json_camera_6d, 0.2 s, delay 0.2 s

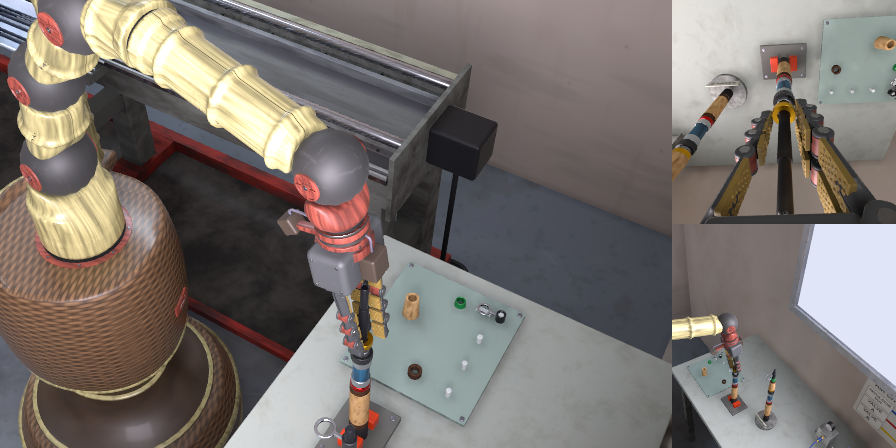R 35 140 1057, 15 73 67, 52 -63 57, 27. Camera 1166, 0 -67 -75
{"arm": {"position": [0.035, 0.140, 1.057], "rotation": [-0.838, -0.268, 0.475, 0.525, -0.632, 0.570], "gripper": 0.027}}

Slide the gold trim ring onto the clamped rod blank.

{"arm": {"position": [0.035, 0.150, 1.069], "rotation": [-0.843, -0.264, 0.469, 0.518, -0.636, 0.573], "gripper": 0.040}}
